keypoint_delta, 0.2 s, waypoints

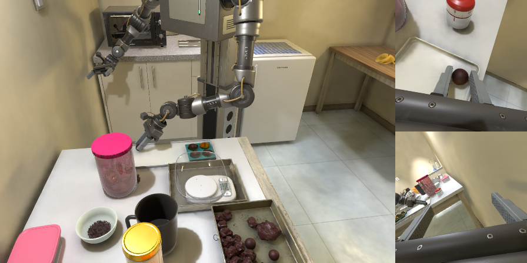R -577 559 1458, -12 7 -99, -96 23 14, 110. L -252 681 937, -65 72 -25, -36 0 93, 33. Base. Camera 711, 1 54 84, 100 -1 0

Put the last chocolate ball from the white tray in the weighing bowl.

R500500500 L501500500501500496498500504 B500500500
